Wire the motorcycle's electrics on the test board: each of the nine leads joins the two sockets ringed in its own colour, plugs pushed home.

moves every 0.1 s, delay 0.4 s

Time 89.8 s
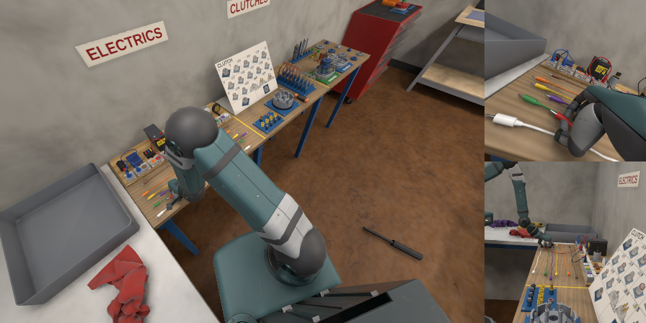C554 R424695340468594490447491584000t519537605i519557607m507544567e477564310

R501489500501499500500
R500475500503497499500t502518489i504482488
R501462501511490498500t501514492i503485491m500501498
R502454502519483496500t500510495i502489494
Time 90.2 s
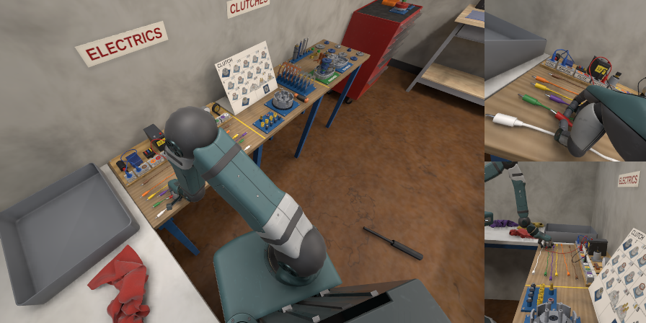C554 R424695340468594490447491584000t519537605i519557607m507544564e477564310

R501454504525480494500t500508496i502490495
R498457507528478493500
R493465513530479492500t500509495m500500501
R488473520531480491500t500511494i502488493
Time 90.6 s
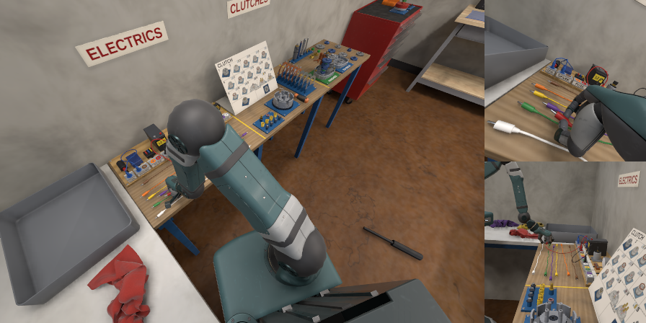C554 R424686340470595495441486579000t519537606i519557608m507545563e482557306

R484482525532482491500t501513492i503487491
R482489528533483490500t501515491i502485490
R481495529533485490500t502517489i500484489
R480499530534486490500t503519488i504482487
